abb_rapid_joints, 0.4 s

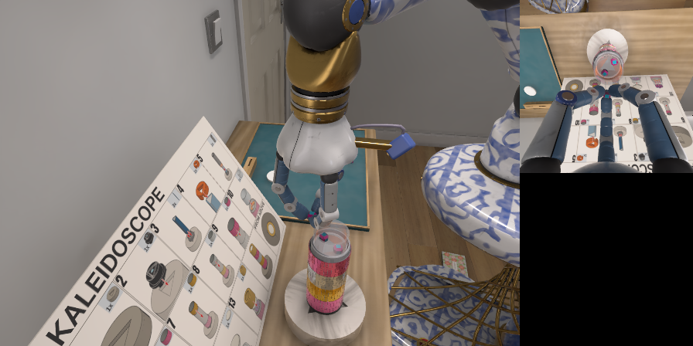R joints -53 40 23 57 -15 85 -8, 301 513 1049, 0 0 -100, 17 99 0, 8, tips 0 -11 146, 11 6 145, -10 6 146. Torso joints 499. Base. Camera 158 806 1364, 49 -63 -61, -81 -58 -5
MoveAbsJ [-53.1,40.4,23.4,57.1,-14.9,84.8,-7.6], vmax, fine, tool0;
g_MoveTo 7.9;
Set_thumb [0.0,-11.3,145.7];
Set_index [11.2,5.8,145.4];
Set_middle [-10.3,6.1,145.6];
Set_torso [498.5];
Set_base [0.0,0.0,0.0];

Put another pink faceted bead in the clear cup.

MoveAbsJ [-53.0,38.6,23.7,60.6,-14.6,83.2,-6.7], vmax, fine, tool0;
g_MoveTo 0.0;
Set_thumb [0.0,-4.1,141.8];
Set_index [2.9,0.2,140.4];
Set_middle [-0.7,1.6,140.6];
Set_base [0.0,0.1,0.0];
